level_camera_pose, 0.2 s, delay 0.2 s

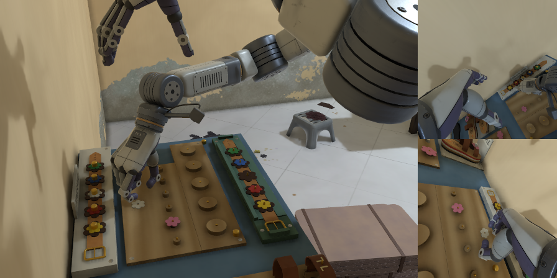R -146 524 718, 0 100 0, -54 0 -84, 19, tips 17 23 106, 17 71 108, 6 44 74, -10 40 66, -21 39 60. L -93 191 625, 0 100 0, 99 0 14, 96, tips 15 12 123, 21 -106 124, 4 -106 125, -13 -107 122, -28 -104 102. Base. Camera 546, -1 48 88, 100 1 0
R463631429500600500446500416019t500500500i500500500m500500500r500500500l500500500 L477548406500600500599500514096t500500500i500500500m500500500r500500500l500500500 B500500500

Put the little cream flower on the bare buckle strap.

R461632428500600500428500430019
